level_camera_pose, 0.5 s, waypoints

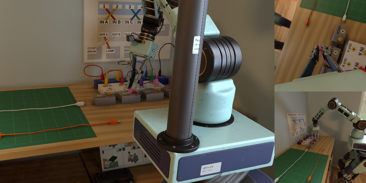R 3 406 1216, -25 91 -33, -81 -1 58, 12. Base. Camera 501, 2 34 94, 100 -6 0
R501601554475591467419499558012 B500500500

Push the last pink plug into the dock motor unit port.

R505593559499600499410500544006
